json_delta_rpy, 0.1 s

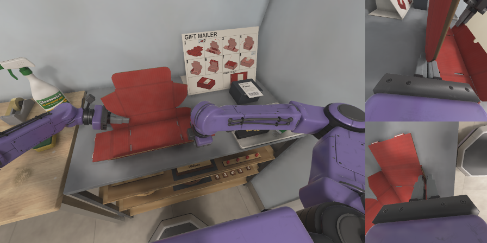R 415 -137 45, 26 1 -96, -96 -3 -26, 10. L 576 137 60, 2 -93 -37, -100 0 -5, 6. Base. Head -12 51. Camera 124 -16 549, 61 -13 -78, -21 -98 0

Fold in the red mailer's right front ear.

{"right": {"position": {"x": -0.3, "y": 0.5, "z": -0.4}}, "left": {"grip": 0.05}}
